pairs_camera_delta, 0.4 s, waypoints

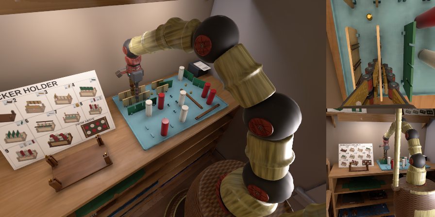R -156 -77 883, -7 69 72, 55 63 -56, 7. Base. Camera 1458, 7 -69 -72

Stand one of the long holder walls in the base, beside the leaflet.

position x=-4 y=-14 z=-100 grip=-7
